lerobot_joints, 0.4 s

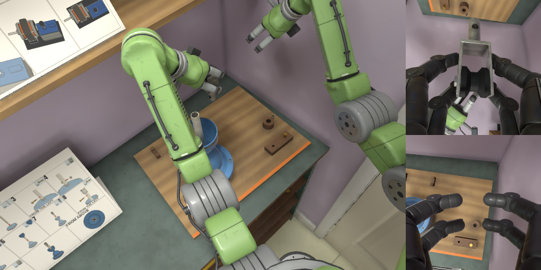R joints 17 -1 86 52 62 -131 121, 612 -293 1241, 57 8 -82, 14 -99 0, 23, tips 18 -19 131, 18 19 131, -18 19 130, -18 -19 130. L joints -14 29 50 60 106 -152 -70, 572 -82 1267, 8 -66 -75, 99 11 1, 30, tips 19 22 146, 18 -23 146, -18 -4 146, -18 5 145. Torso joints 809. Base. Camera 130 231 1786, 50 -28 -82, -63 -77 -12
{"right_j1.pos": 16.7, "right_j2.pos": -1.0, "right_j3.pos": 86.1, "right_j4.pos": 52.2, "right_j5.pos": 62.1, "right_j6.pos": -130.9, "right_j7.pos": 120.8, "right_grip.pos": 18, "right_thumb_x.pos": 18.2, "right_thumb_y.pos": -19.5, "right_thumb_z.pos": 130.9, "right_index_x.pos": 18.4, "right_index_y.pos": 19.4, "right_index_z.pos": 130.5, "right_middle_x.pos": -18.4, "right_middle_y.pos": 18.9, "right_middle_z.pos": 130.4, "right_ring_x.pos": -18.4, "right_ring_y.pos": -19.3, "right_ring_z.pos": 130.3, "left_j1.pos": -13.7, "left_j2.pos": 29.0, "left_j3.pos": 50.0, "left_j4.pos": 59.9, "left_j5.pos": 106.0, "left_j6.pos": -151.7, "left_j7.pos": -70.0, "left_grip.pos": 23, "left_thumb_x.pos": 18.8, "left_thumb_y.pos": 22.2, "left_thumb_z.pos": 145.9, "left_index_x.pos": 18.4, "left_index_y.pos": -23.4, "left_index_z.pos": 146.1, "left_middle_x.pos": -18.4, "left_middle_y.pos": -4.3, "left_middle_z.pos": 145.8, "left_ring_x.pos": -18.4, "left_ring_y.pos": 4.8, "left_ring_z.pos": 145.2, "t1.pos": 809.1, "forward.pos": 0.0, "left.pos": 0.0, "turn_left.pos": 0.0}

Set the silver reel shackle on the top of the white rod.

{"right_j1.pos": 16.7, "right_j2.pos": -0.9, "right_j3.pos": 86.0, "right_j4.pos": 52.2, "right_j5.pos": 62.0, "right_j6.pos": -130.9, "right_j7.pos": 120.7, "right_grip.pos": 18, "right_thumb_x.pos": 18.3, "right_thumb_y.pos": -19.4, "right_thumb_z.pos": 130.8, "right_index_x.pos": 18.4, "right_index_y.pos": 19.1, "right_index_z.pos": 130.7, "right_middle_x.pos": -18.4, "right_middle_y.pos": 19.1, "right_middle_z.pos": 130.5, "right_ring_x.pos": -18.4, "right_ring_y.pos": -19.6, "right_ring_z.pos": 130.4, "left_j1.pos": -5.5, "left_j2.pos": 23.3, "left_j3.pos": 66.8, "left_j4.pos": 48.2, "left_j5.pos": 122.0, "left_j6.pos": -164.5, "left_j7.pos": -63.7, "left_grip.pos": 12, "left_thumb_x.pos": 18.6, "left_thumb_y.pos": -8.3, "left_thumb_z.pos": 131.2, "left_index_x.pos": 18.4, "left_index_y.pos": 18.9, "left_index_z.pos": 123.1, "left_middle_x.pos": -18.4, "left_middle_y.pos": 33.6, "left_middle_z.pos": 116.0, "left_ring_x.pos": -18.4, "left_ring_y.pos": -31.8, "left_ring_z.pos": 116.6, "t1.pos": 809.1, "forward.pos": 0.1, "left.pos": 0.0, "turn_left.pos": 0.0}
